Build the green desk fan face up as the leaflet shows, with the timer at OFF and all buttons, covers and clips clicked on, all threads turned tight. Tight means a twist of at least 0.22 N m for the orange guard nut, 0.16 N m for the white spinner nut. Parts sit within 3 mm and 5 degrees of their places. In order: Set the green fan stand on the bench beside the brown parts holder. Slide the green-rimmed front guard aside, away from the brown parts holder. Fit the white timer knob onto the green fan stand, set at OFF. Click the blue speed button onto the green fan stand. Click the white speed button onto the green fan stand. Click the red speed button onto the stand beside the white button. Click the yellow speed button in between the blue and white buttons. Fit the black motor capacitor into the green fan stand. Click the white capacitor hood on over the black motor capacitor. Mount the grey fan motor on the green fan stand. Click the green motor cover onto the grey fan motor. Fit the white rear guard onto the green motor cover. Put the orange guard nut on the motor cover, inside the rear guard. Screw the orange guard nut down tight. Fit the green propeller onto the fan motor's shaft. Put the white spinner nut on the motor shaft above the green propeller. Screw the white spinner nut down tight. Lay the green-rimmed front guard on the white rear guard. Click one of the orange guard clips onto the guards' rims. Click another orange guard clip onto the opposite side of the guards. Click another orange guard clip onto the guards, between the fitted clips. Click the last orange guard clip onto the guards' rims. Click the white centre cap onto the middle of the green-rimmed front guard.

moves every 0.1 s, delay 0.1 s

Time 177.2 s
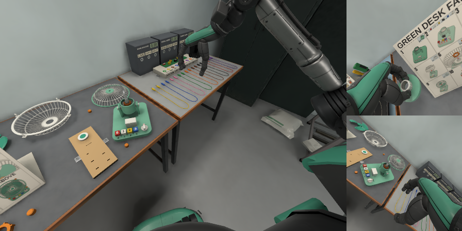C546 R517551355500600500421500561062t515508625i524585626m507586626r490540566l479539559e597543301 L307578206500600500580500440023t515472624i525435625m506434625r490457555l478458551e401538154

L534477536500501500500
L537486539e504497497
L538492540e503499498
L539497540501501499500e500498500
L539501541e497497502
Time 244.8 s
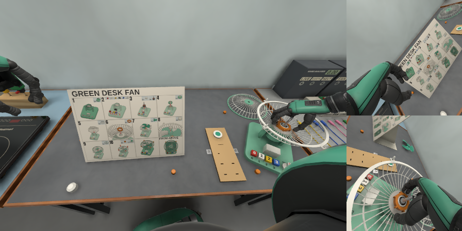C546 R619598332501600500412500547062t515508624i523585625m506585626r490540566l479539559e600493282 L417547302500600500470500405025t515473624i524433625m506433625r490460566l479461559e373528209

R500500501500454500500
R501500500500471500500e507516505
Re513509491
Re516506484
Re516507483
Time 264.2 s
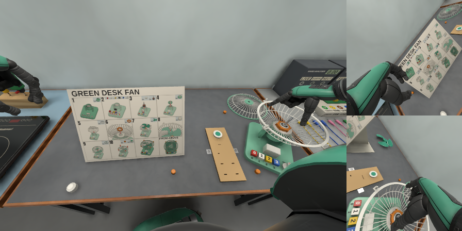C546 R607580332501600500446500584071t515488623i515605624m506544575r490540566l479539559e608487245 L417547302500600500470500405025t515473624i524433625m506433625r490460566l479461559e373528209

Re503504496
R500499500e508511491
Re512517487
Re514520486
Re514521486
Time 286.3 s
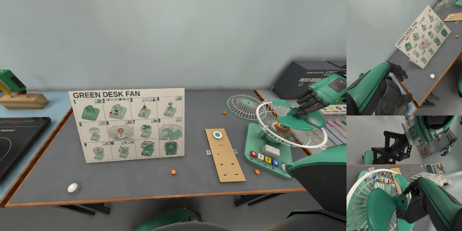C546 R619578333485597521419500441024t515519624i515572625m506545563r490543556l478542551e622525262 L386553263500600500473500404039t515480624i524426625m506426625r490460566l479461559e395521161

R500503500499500501500
R500507499498499503500
R500513499
R500516500
R500518500
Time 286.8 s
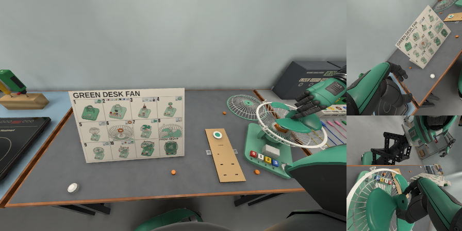C546 R619582332482597519420497440024t515519624i515572625m506545563r490543556l478542551e622526263 L386553263500600500473500404039t515480624i524426625m506426625r490460566l479461559e395521161

R500518500
R500518500
R500517500
R500510500
Rt501510498i501490498
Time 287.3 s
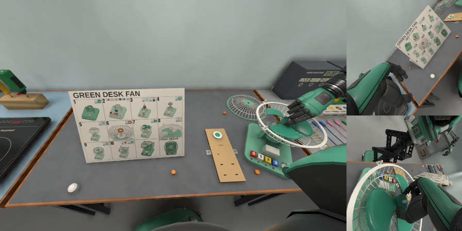C546 R619592332482597519420497440024t515519624i515572625m506545563r490543556l478542551e622528265 L386553263500600500473500404039t515480624i524426625m506426625r490460566l479461559e395521161

Rt500506499i500494499
Rm500500501r500500501l500500501
R500500500t500505499i500495499
Rt500502500i500498500r500499500
Rt500499500i501500500m500500499r500500499l500500499
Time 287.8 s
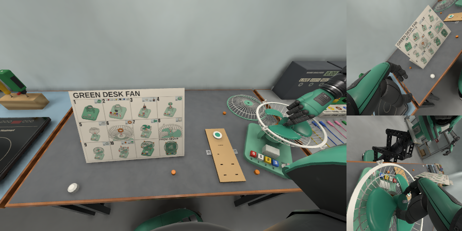C546 R619592332482597519420497440025t515519624i515573625m506545564r490543557l478542552e622528265 L386553263500600500473500404039t515480624i524426625m506426625r490460566l479461559e395521161

Rt500499500i501501500m500500499
Rt500498500i500502500
Rt500498500i500502500
Rt500495500i500507500m500500502r500500502l501500501
Rm500499506r500497503l501498503
Rm500498507r500498506l501498505
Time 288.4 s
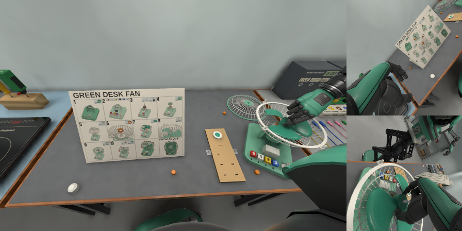C546 R619592332482597519420497440033t515514624i515579626m506545564r490543557l478542551e622528265 L386553263500600500473500404039t515480624i524426625m506426625r490460566l479461559e395521161

Rt500499500m500499507r500499504l500499503
Rm500500505r500500503l500499505
Rm500501504r500500502
R500498500r500500502l501500504
R500493500m500500501r500500502
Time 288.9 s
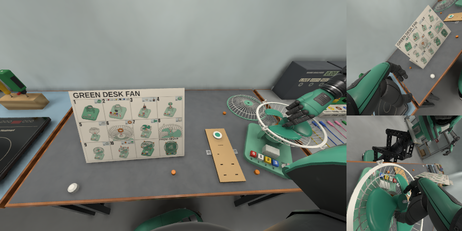C546 R619592332482597519420497440035t515512624i515581626m506544573r490540562l478539558e622528265 L386553263500600500473500404039t515480624i524426625m506426625r490460566l479461559e395521161

R500487499r500500502
R500484499r500500502
R499481500501501500500
R492476500503505502500
R484471500506509504500e504490477
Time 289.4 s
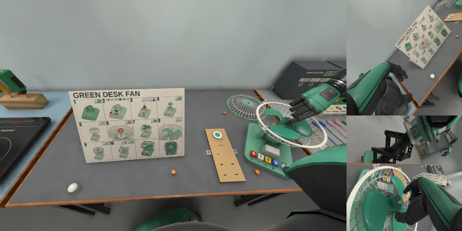C546 R618584332483596520419498441035t515512624i515581626m506544574r490541566l479539560e622525262 L386553263500600500473500404039t515480624i524426625m506426625r490460566l479461559e395521161

R477471499509512505500
R473475498510513506500
R472479498510513505500
R473481499511514505500
R474483500511514504500
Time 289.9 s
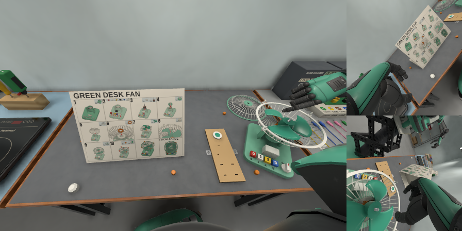C546 R607572333482591537409499458035t515512624i515581626m506544574r490541566l479539560e623520248 L386553263500600500473500404039t515480624i524426625m506426625r490460566l479461559e395521161

R474484500511514504500
R473485499511513503500
R473485499511513503500
R472485499512513502500
R471484500512514502500
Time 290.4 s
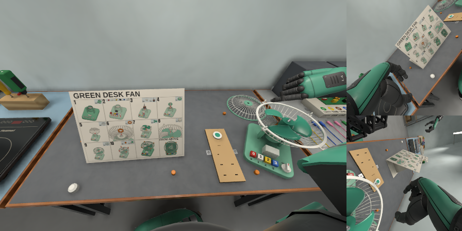C546 R593564334489581558402500481035t515512624i515581626m506544574r490541566l479539560e621516231 L386553263500600500473500404039t515480624i524426625m506426625r490460566l479461559e395521161

R469483500512514501500e491497473
R467482500511513500500
R468483500510511500500
R472485500508509500500
R483491500505505500500
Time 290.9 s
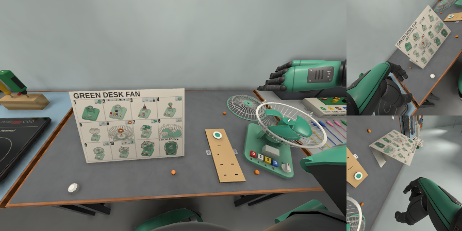C546 R578555334504567574400501505035t515512624i515581626m506544574r490541566l479539560e616511219 L386553263500600500473500404039t515480624i524426625m506426625r490460566l479461559e395521161

hold
hold
hold
hold
hold
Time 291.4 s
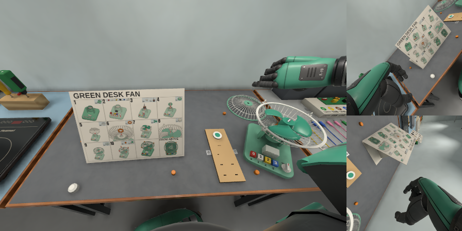C546 R574552334508564576400500510035t515512624i515581626m506544574r490541566l479539560e614509217 L386553263500600500473500404039t515480624i524426625m506426625r490460566l479461559e395521161

Rt500498500i501504500m500500504
Rt500490501i503512501m499505523
Rt500482501i505516501m499523542
Rt500480498i506519498m500554543
Rt500486498i506512498m501555526
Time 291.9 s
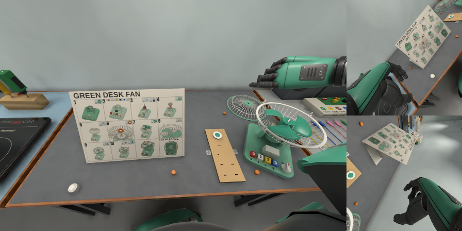C546 R574552334508564576400500510064t515498625i519597627m505556610r490541566l479539560e615509217 L386553263500600500473500404039t515480624i524426625m506426625r490460566l479461559e395521161

Rm502535506
Rm501515499
hold
Rm500503500
hold
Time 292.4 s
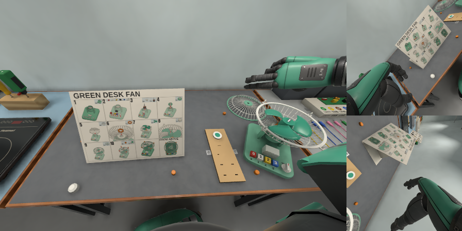C546 R574552334508564576400500510096t515488623i524605624m506605625r490541566l479539560e615509217 L386553263500600500473500404039t515480624i524426625m506426625r490460566l479461559e395521161

R498499501
R493495505502499502500
R485490510506498505500e505505509
R477483516509497508500e508507514
R469477521512497511500e510509521
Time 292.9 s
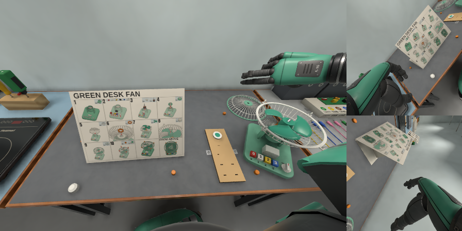C546 R568548338502559581400493507096t515488623i524606624m506606625r490541566l479539560e616510221 L386553263500600500473500404039t515480624i524426625m506426625r490460566l479461559e395521161

R464471525514497514500e512511527
R460467526514498516500e513514533
R459464526514501518500e512516538
R460464526512503519500
R462469524508506519500
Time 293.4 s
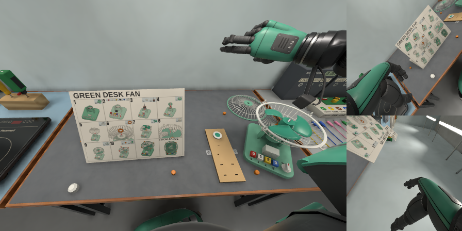C546 R549532351489539591405467502096t515488623i524606624m506606625r490541566l479539560e621515234 L386553263500600500473500404039t515480624i524426625m506426625r490460566l479461559e395521161

R463475522503508517500e504522551
R463486518498509514500e500525554
R462498513491508509500e495526556
R460508505486505505500e490525555
R458519495482502499500
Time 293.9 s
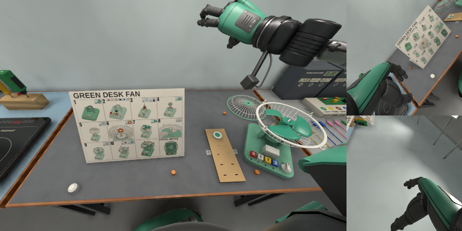C546 R528526360493543590418447519096t515488623i524606624m506606625r490541566l479539560e621528266 L386553263500600500473500404039t515480624i524426625m506426625r490460566l479461559e395521161

R456526484480498494500
R455531473478494489500
R458530464479489486500
R463528457480485484500e474516537
R469524454483483484500e475516532
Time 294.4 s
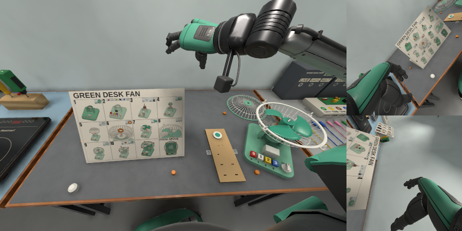C546 R506542345495573568406473522096t515488623i524606624m506606625r490541566l479539560e610537289 L386553263500600500473500404039t515480624i524426625m506426625r490460566l479461559e395521161

R476519455486481484500e476513527
R483514459489482485500e477510523
R488510465491484488500e480508518
R492507474493488491500e486505513
R496504483496492495500e491503507
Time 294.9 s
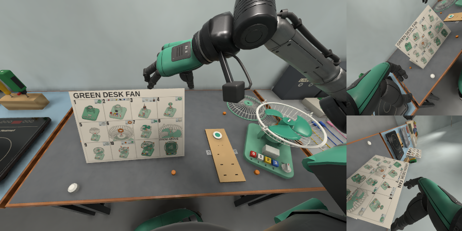C546 R498549326496585552400497498096t515488623i524606624m506606625r490541566l479539560e600542299 L386553263500600500473500404039t515480624i524426625m506426625r490460566l479461559e395521161

R499501492498496498500
hold
hold
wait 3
R500500500
hold
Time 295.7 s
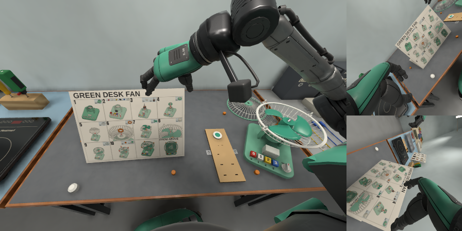C546 R497550323496587550400500493096t515488623i524606624m506606625r490541566l479539560e598543301 L386553263500600500473500404039t515480624i524426625m506426625r490460566l479461559e395521161

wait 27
R498501499t500503501i500498501m500499501
R487508494499500499500t500510501i500491501m500493500
R475517489497500499500t500516501i500486501m500488500
R465524485495500500500i500488500m500488500
R461527483495501500500t500511500i500490500m500488500
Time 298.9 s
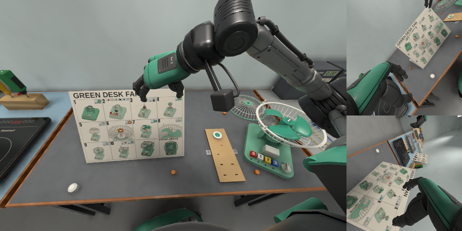C546 R488556319497589546400500493075t515503624i524592626m506595625r490541566l479539560e590546306 L386553263500600500473500404039t515480624i524426625m506426625r490460566l479461559e395521161

R459528481494501500500t500512500i500489500m500488500
R459527481494500500500t500514500i500489500m500488500
R459528481493500500500t500511500i500489500m500488500
R459528481493500500500t500503500i500495500m500495500
R459528481492500500500t500502500i500495500m500495500
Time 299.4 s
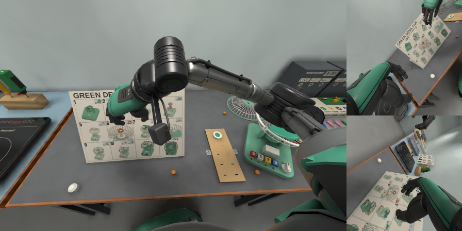C546 R469570310498593537400500494044t515518624i524577626m506578625r490541566l479539560e572553313 L386553263500600500473500404039t515480624i524426625m506426625r490460566l479461559e395521161

R459527482492500500500i500498500m500498500
R459528482492500500500t501506499i499496499m500496499r500500499l500500498
R459528482492501500500t501500500i500499500m500499500r499500500l500499500
R460528482492501500500t500499500m500499500r500500501
R460528482492500500500t500498500i500501500r500500501l500500501
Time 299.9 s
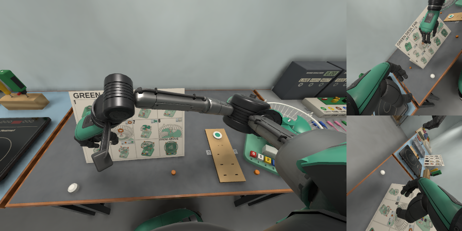C546 R446586298500598522400501495039t515520624i524573626m506574625r490540566l479539560e547563312 L386553263500600500473500404039t515480624i524426625m506426625r490460566l479461559e395521161

R460529482492500501500e467511490
R460529482492501501500
R460530483493501501500
R460531483493500500500
R461532483494500500500
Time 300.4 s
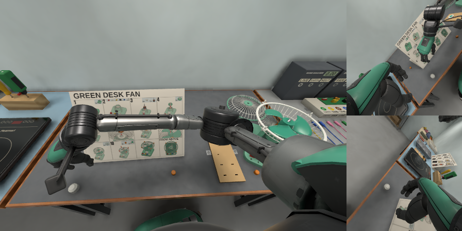C546 R427601290500600510400501496039t515519624i524574625m506574625r490540566l479539560e533568307 L386553263500600500473500404039t515480624i524426625m506426625r490460566l479461559e395521161

R463532483494500501500e470499488
R468533486495501501500e474490494
R474532491496501501500e479493493
R485526495e488502492
R495518498e497505494
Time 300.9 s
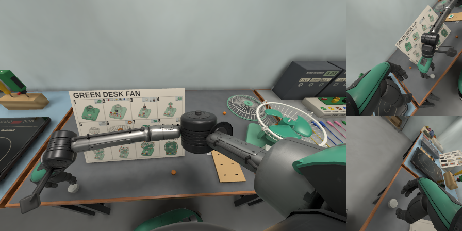C546 R410618281501600501400501496039t515519624i524574625m506574625r490540566l479539560e516568300 L386553263500600500473500404039t515480624i524426625m506426625r490460566l479461559e395521161

R500509501499500501500
hold
hold
hold
R503504499500498500500
R505508498500497500500
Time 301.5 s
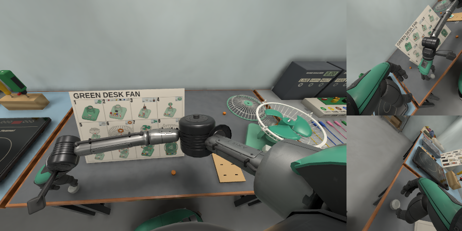C546 R409621282500600500400500496039t515519624i524574625m506574625r490540566l479539560e516569299 L386553263500600500473500404039t515480624i524426625m506426625r490460566l479461559e395521161

R504512499
R501513500500499501500
R500515500
R500514500t500502500i500498500m500498500
R501510500t500505500i500496500m500495500
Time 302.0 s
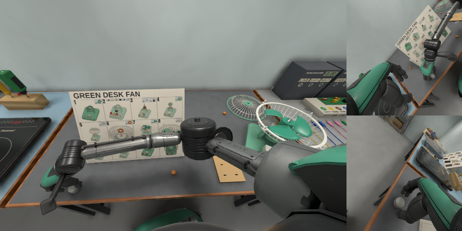C546 R411627281499600500400499493039t515519624i524574625m506574625r490540566l479539560e518571298 L386553263500600500473500404039t515480624i524426625m506426625r490460566l479461559e395521161

R500504500i500496500
Rt500504500i500496500m500495500
Rt500503500i500496500m500496500
Rt499503500i500496500
Rt499501500i500499500m500501500
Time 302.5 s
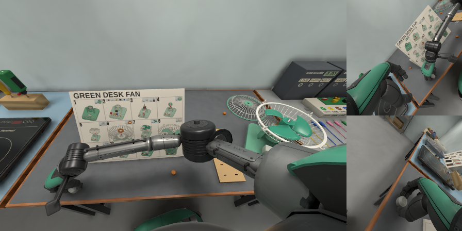C546 R411630281499600500400499493027t516525624i524568625m506567625r490540566l479539560e518572298 L386553263500600500473500404039t515480624i524426625m506426625r490460566l479461559e395521161

Rt500509498i500496499m500495498r500500499l500500499
Rt502519494i499492497m500490496r500500497l500500497
R500495500t503526491i498488496m499487495l501500497
R500491500r500500497
R500492500i498489497m499486495r500500497l501501497
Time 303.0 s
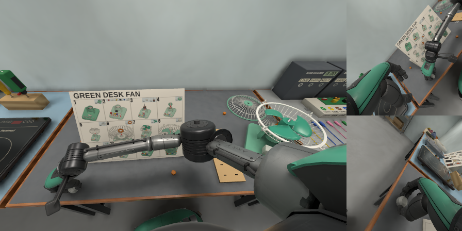C546 R411629281500600500400499493021t515529623i523564624m506566625r490540564l479539557e518572298 L386553263500600500473500404039t515480624i524426625m506426625r490460566l479461559e395521161

Ri499488497
Rm500487495r500500497l500500498
R501500500i499489497r500500497l500500498
R503498501t502518495i499493498m500491497l500500498
R512490506500498500500t501515496i499494498m500492497r500501497l500501498
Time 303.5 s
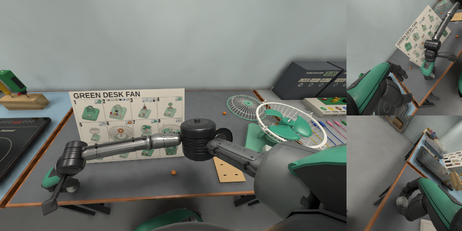C546 R411627281499600500400499493020t515529624i524564625m506565625r491540559l479540553e518572299 L386553263500600500473500404039t515480624i524426625m506426625r490460566l479461559e395521161

R522480512500496500500t501512497i499496499m500494498l500501498
R531471516500494500500t501509498i499497499m500495498
R536467518500493499500t501508498i499498499r499501499l500501499e533484523
R538466519500492499500t501510497i500497499e534482522
R538466520500491499500t501514496i499494499m500493498r499502499e535483519
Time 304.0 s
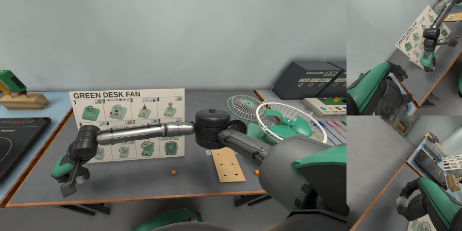C546 R423616287499600500401499485022t516528624i523565625m506565625r490541556l478541551e529568306 L386553263500600500473500404039t515480624i524426625m506426625r490460566l479461559e395521161

R537466519499490500500t501521493i499491497m500489496e534484515
R537465519499489500500t502524492i498489497m500487495
R538465519500489499500
R538466520500489499500
R538466519499489499500t501521493i499490497
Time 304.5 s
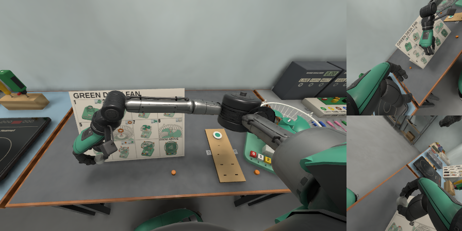C546 R444597298499600501406500467021t516529624i523564625m507565625r490543556l478542551e551558314 L386553263500600500473500404039t515480624i524426625m506426625r490460566l479461559e395521161

R538465519499488500500t501517495i499492498m499490497
R538465519500488500500t501514496i500494498m499492497
R538466520500489499500t500511497i500496499m500493498
R538466520499489499500t500507498i500497499m500495498
R537466520499489499500t500506499i499498500
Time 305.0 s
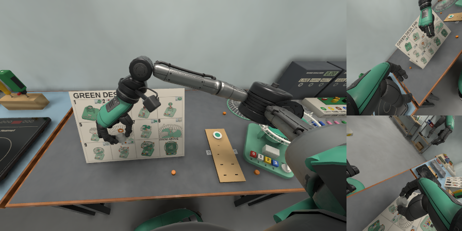C546 R462581307499600501413500451021t515528624i524564625m506565625r490543556l478542551e562553315 L386553263500600500473500404039t515480624i524426625m506426625r490460566l479461559e395521161

R537466520500490499500i499499500e519483500
R538466519500491499500t501511498i499497499m500494498r500500501e519482499
R538465519500491500500t501512497i499496499
R537466519499492500500t501511497
R532471517499493499500t500509498i500497499m500495498r500500499
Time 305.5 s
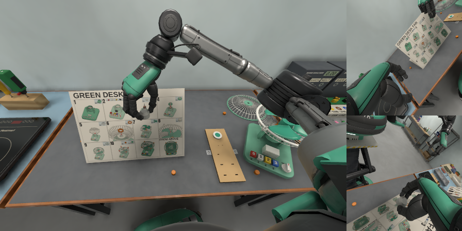C546 R483562318499600500424500435022t515528624i523564625m506565625r490543557l478542551e574544314 L386553263500600500473500404039t515480624i524426625m506426625r490460566l479461559e395521161

R526477514500495499500t500508498
R515486508t500507498i500498499
hold
Rt501510497i499497499m499494498
Rt501516496i499494499m499492497
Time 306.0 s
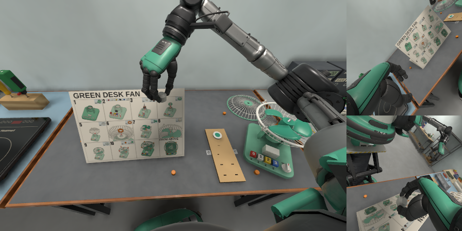C546 R492554323500600500428500431022t515527624i524564625m507565625r490543556l478542551e576542314 L386553263500600500473500404039t515480624i524426625m506426625r490460566l479461559e395521161

Rt502522493i499491497m499488495 L500500500
R500505501t502523492i499490497e495514502 L500505500e501503500
R500514501499500500500t502521493e489532504 L500513501e502510501
R499524501t501519494i498492498m500489496e487545505 L500522501e503517502
R499528502t501517495e488546504 L499527502e504520501
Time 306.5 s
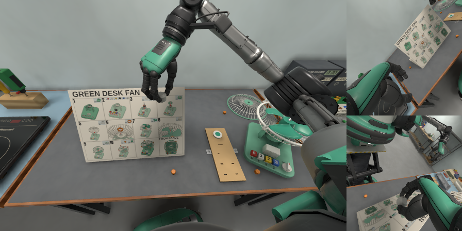C546 R492555322500600500428500431020t516529624i524563625m506565625r490543556l478542551e574545314 L386554262500600500473500404039t515480624i524426625m506426625r490460566l479461559e395520160

R500525501t501515496i499494498m500491497e490540504 L499525501e504520501
R500521499t501513497m500492498e492535504 L500521500e504520501
R501518499t500510498i500496499m500493498e492531505 L501518499e504520502
R501518499t500510498i499497500m500494498e492531506 L501518499e504521501
R500514499t500507498i499498500m500495498e490530507 L500515499e504523501
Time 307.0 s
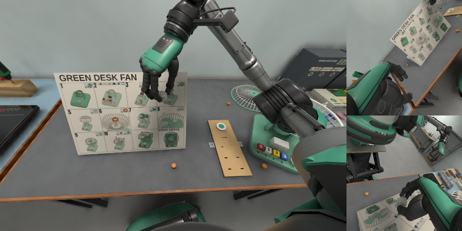C549 R494555318500600499427499431021t515528624i524563625m506565625r490543556l478542551e571554311 L387554258500600500472500404039t515480624i524426625m506426625r490460566l479461559e399518156

R500507499t500505499i500499500m500496499r500500501e489524507 L500508498e504520501
Rt500504499m501497499r500500502l501499502e492511504 Le502511500
R501498499t500503499i500500499r500499503l501499503
Rr500499503
Rt500503499i500501500m500498499r500499503l500499503
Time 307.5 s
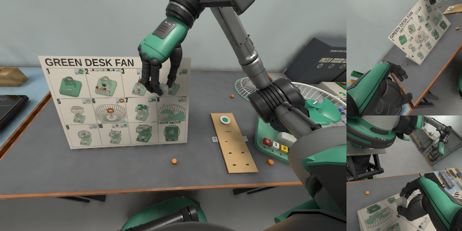C550 R495550314500600499427500431023t515527624i524564625m507565626r490542558l479541553e569555310 L388549254500600500472500404039t515480624i524426625m506426625r490460566l479461559e402518153

Rt500508498i500498500m499496498
Rt501515496i499494499m499492497l500500501 B500499500
Rt502523493i498489497m499488495r500500498l500501499 B500497499
Rt502525492i498489497m500486495l501501498 B499495497
Rt502523493m500487495r500501497l501501498 B499493496
